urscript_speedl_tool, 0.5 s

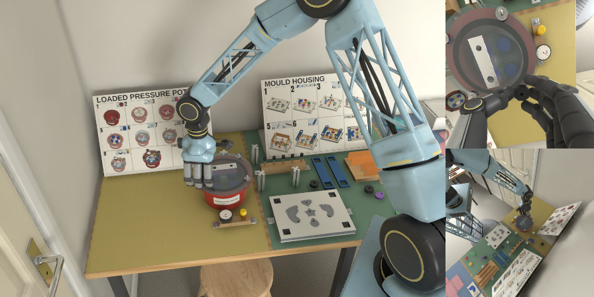R -98 836 872, 0 100 -1, -16 -1 -99, 24, tips 0 -21 174, 30 15 175, 0 27 178, -30 14 174. Camera 974, -3 64 77, 100 4 0

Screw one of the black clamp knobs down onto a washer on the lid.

speedl(in_tool([0.006, 0.002, 0.000, 0.01, 0.00, 1.90]), a=5)
rq_move(240)
set_thumb([0.000, 0.003, 0.000])
set_index([0.000, -0.002, -0.002])
set_middle([0.000, -0.005, -0.001])
set_ring([0.000, -0.002, -0.002])
